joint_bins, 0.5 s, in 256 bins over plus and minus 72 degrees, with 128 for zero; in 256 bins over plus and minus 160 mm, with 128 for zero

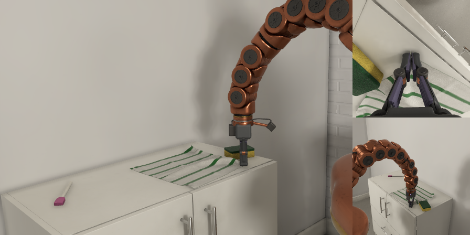R joints -59 16 10 22 -19 15 -29, 400 423 16, 0 0 -100, -100 4 0, 2. Torso joints 592. Camera -959 518 449, 98 9 -20, 8 -100 -5

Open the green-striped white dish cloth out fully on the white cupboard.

128 128 128 128 128 128 128 38 128
